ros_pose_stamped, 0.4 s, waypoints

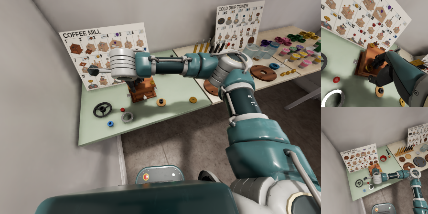R 495 96 122, 0 1 -100, 100 1 0, 30, tips 16 26 124, 24 71 126, 7 69 125, -10 40 66, -21 39 59. Base. Camera 124 -7 505, 54 -4 -84, -7 -100 0
pose: {position: {x: 0.4954, y: 0.0959, z: 0.1217}, orientation: {x: -0.704, y: -0.710, z: -0.003, w: 0.001}}
gripper: {position: 0.0295}
thumb: {thumb_x: 0.0155, thumb_y: 0.0256, thumb_z: 0.1244}
index: {index_x: 0.0244, index_y: 0.0710, index_z: 0.1255}
middle: {middle_x: 0.0066, middle_y: 0.0693, middle_z: 0.1250}
ring: {ring_x: -0.0098, ring_y: 0.0405, ring_z: 0.0656}
little: {little_x: -0.0211, little_y: 0.0387, little_z: 0.0594}
base: {forward: 0.0000, left: 0.0000, turn_left: 0.000}

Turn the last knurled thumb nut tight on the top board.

pose: {position: {x: 0.5016, y: 0.1332, z: 0.1212}, orientation: {x: -0.705, y: -0.709, z: -0.002, w: 0.002}}
gripper: {position: 0.0287}
thumb: {thumb_x: 0.0150, thumb_y: 0.0253, thumb_z: 0.1241}
index: {index_x: 0.0238, index_y: 0.0684, index_z: 0.1251}
middle: {middle_x: 0.0063, middle_y: 0.0691, middle_z: 0.1249}
ring: {ring_x: -0.0098, ring_y: 0.0400, ring_z: 0.0661}
little: {little_x: -0.0208, little_y: 0.0387, little_z: 0.0595}
base: {forward: -0.0004, left: -0.0005, turn_left: 0.000}
